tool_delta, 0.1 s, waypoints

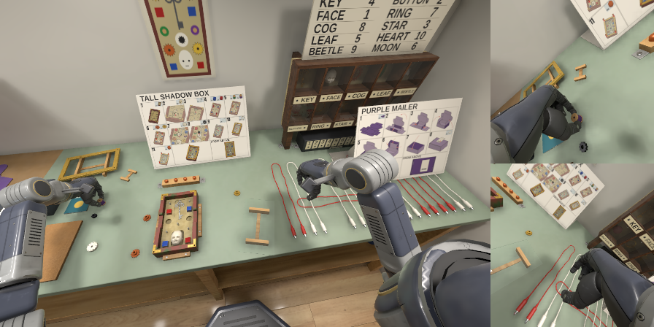R 181 475 333, 0 100 0, -31 0 95, 24, tips 15 19 124, 15 74 125, 7 43 74, -10 40 66, -21 39 59. L -526 594 370, 0 100 0, 16 0 -99, 6, tips 15 -30 125, 16 -59 126, 6 -44 74, -10 -40 66, -21 -39 59. Base. Camera 619, 0 74 68, 100 0 0

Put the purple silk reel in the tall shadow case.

R500500500500500500501t500500500i500499500m500500500r500500500l500500500 L500500493500500500494t501486496i502510496m500500496r500500496l501499496 B501500500
